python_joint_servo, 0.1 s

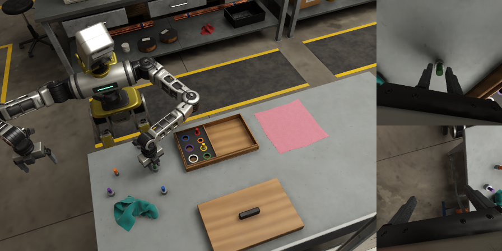R joints 112 70 -92 107 -77 106 -142, 390 -340 212, 0 0 -100, 0 100 0, 110. L joints 80 32 -84 95 -98 92 -95, 457 118 46, -1 0 -100, -38 92 0, 30. Torso joints 360. Base. Camera 1214 143 1238, -61 13 -78, 30 95 -8
right.servo_j([1.951, 1.227, -1.599, 1.865, -1.347, 1.846, -2.472])
right.gripper.move(0.110)
left.servo_j([1.394, 0.561, -1.465, 1.662, -1.710, 1.600, -1.656])
left.gripper.move(0.030)
torso.move(0.360)
base.move(0.000, 0.000, 0.000)

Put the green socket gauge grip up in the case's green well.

left.servo_j([1.382, 0.561, -1.471, 1.660, -1.723, 1.587, -1.658])
